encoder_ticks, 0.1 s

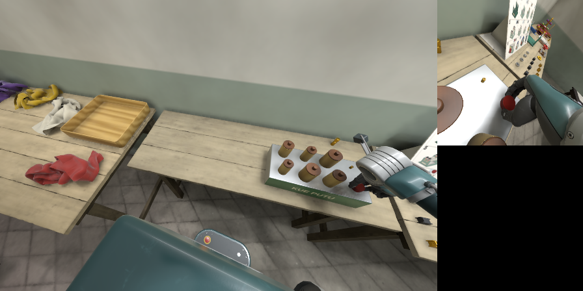R joints 63 72 -78 114 42 -95 115, 471 -384 99, 2 1 -100, 32 -95 0, 28, tips 16 26 124, 24 68 126, 6 69 125, -10 42 56, -22 42 51. Torso joints 708. Base. Camera 120 21 618, 53 21 -82, 36 -93 0
2760,2871,1158,3343,2530,972,3357,28,16,26,124,24,68,126,6,69,125,-10,42,56,-22,42,51,708,0,0,2048

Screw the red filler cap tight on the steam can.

2760,2797,1190,3262,2606,823,3532,13,17,45,118,22,56,122,5,59,121,-11,42,56,-22,42,51,708,0,0,2048
